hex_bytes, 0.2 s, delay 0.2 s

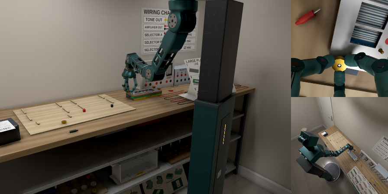R -108 445 1608, -1 100 0, 35 0 -94, 18, tips 0 -17 150, 15 9 151, -14 8 151. Base. Camera 503, 1 29 96, 100 -2 0

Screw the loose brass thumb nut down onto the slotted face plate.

800800800800800800D588007EC80380D80F8077E480980B800800800
